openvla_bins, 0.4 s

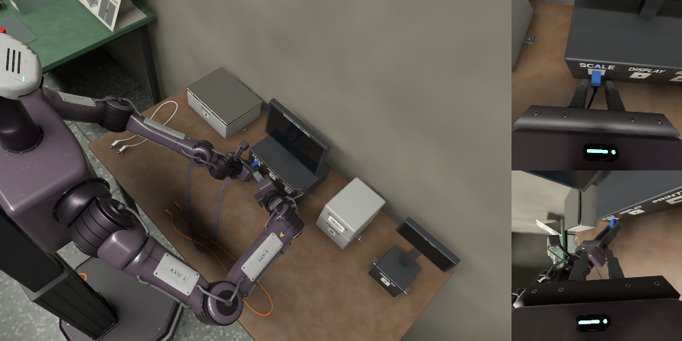R 12 29 1292, -33 -46 82, 39 73 57, 30. L -15 -15 1448, 46 -2 89, 68 65 -34, 30. Base. Camera 2069, 8 -53 -85

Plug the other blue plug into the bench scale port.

111 118 139 123 137 107 69 118 121 104 127 129 127 69 128 128 128
